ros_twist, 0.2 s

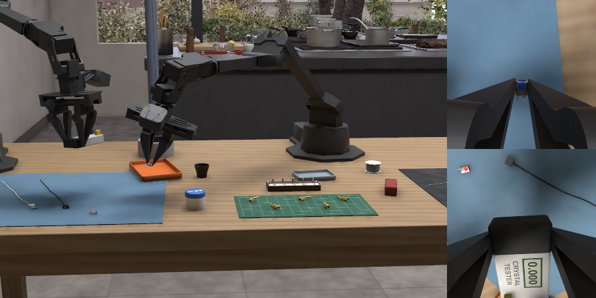R 373 -188 128, 3 10 -99, -67 -74 -9, 41. L 376 -31 80, -14 -27 -95, 32 90 -30, 10. Camera 1689 -90 413, -96 16 -23, 16 99 0

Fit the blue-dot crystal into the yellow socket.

right_twist: {linear: {x: 0.030, y: 0.066, z: 0.015}, angular: {x: 0.11, y: -0.20, z: 0.06}}
right_gripper: {position: 0.037}
left_twist: {linear: {x: 0.027, y: 0.019, z: 0.097}, angular: {x: -0.44, y: 0.92, z: 1.14}}
left_gripper: {position: 0.008}
